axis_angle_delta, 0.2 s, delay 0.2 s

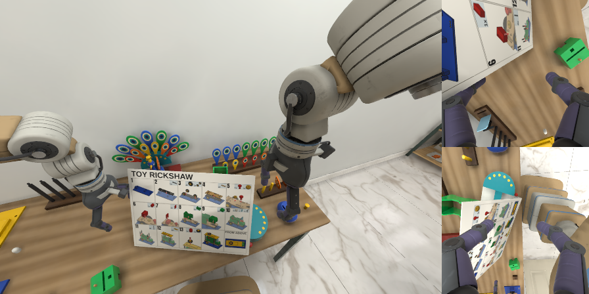R 268 -149 1096, 0 0 -100, -100 -8 0, 64, tips 0 -41 146, 0 40 147. L 369 289 930, 0 0 -100, -96 28 0, 90, tips 0 54 146, 0 -53 146. Base. Head -7 41. Camera 104 -10 1401, 75 -9 -66, -12 -99 0

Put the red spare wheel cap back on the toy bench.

right position: 0.0 0.0 0.0; gripper: 6.5; thumb: 0.0 -0.1 0.0; index: 0.0 0.0 0.0
left position: 0.0 0.0 0.0; rotation: 0.38 -0.02 -0.93 0.2; gripper: 9.1; thumb: 0.0 0.0 0.0; index: 0.0 0.0 0.0
base: -0.4 -1.2 -1.1
